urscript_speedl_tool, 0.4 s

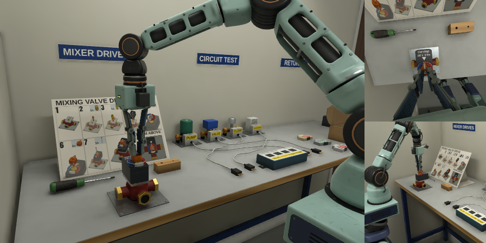R -127 238 667, 1 100 0, 77 -1 64, 14. Base. Camera 401, 1 23 97, 100 -3 0

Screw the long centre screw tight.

speedl(in_tool([0.000, 0.000, 0.000, 0.02, 0.00, 0.41]), a=5)
rq_move(255)
set_base([0.000, 0.000, 0.000])
